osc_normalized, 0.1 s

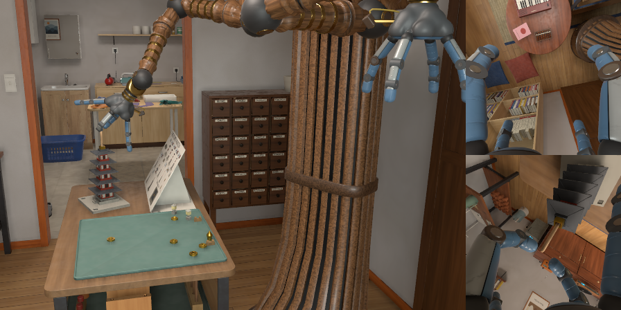R 480 -743 333, 39 -53 -75, 79 61 -2, 35, tips 0 -27 163, 144 0 160, 0 27 163, -146 0 157. L 471 563 607, 0 0 -100, 0 -100 0, 195, tips 0 110 179, 110 0 179, 0 -110 179, -110 0 179. Base. Camera 1467 983 721, -69 -67 -25, -70 72 1

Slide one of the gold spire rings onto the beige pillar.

[0.013, 0.078, 0.002, 0.033, 0.028, -0.013, 0.64, 0.000, 0.000, 0.000, 0.000, 0.000, 0.000, 0.000, 0.000, 0.000, 0.000, 0.000, 0.000, 0.000, 0.000, 0.000, 0.000, 0.000, 0.000, -1.00, 0.000, 0.000, 0.000, 0.000, 0.000, 0.000, 0.000, 0.000, 0.000, 0.000, 0.000, 0.000, 0.000, 0.000, 0.000]
